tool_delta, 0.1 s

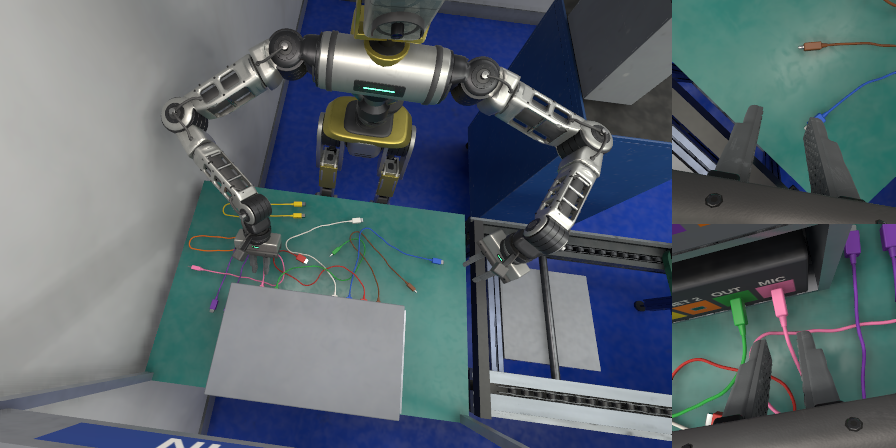R -177 873 189, -6 86 -50, -99 1 12, 22. L 384 780 169, -31 94 -15, -45 0 89, 34. Base. Camera 971, 4 94 35, 100 -4 0

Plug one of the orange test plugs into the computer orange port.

R485500466500500500500 L500500500 B500500500
